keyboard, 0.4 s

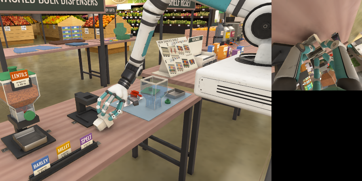R -145 416 798, -53 71 -47, -53 -70 -47, 35, tips 0 -22 147, 33 -12 148, 16 21 147, -16 22 147, -33 -12 148. Base. Camera 480, 0 36 93, 100 1 0

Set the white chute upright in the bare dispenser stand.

> a6 r49 w5 i9 q6 j2 x1
